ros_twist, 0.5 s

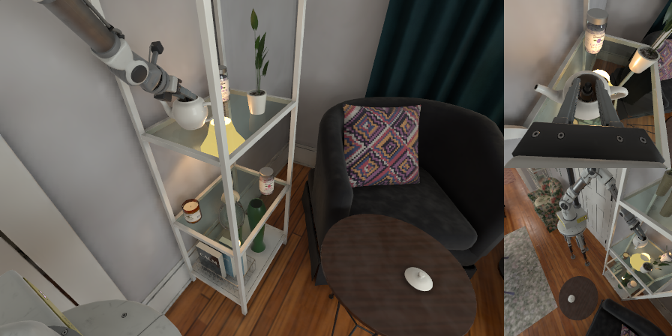R 629 351 1036, 79 21 -57, 26 -97 0, 30. Camera 113 -212 1304, 67 43 -61, 52 -85 -4

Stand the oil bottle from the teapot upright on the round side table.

twist: {linear: {x: 0.000, y: 0.001, z: 0.001}, angular: {x: 0.00, y: 0.00, z: 0.00}}
gripper: {position: 0.000}
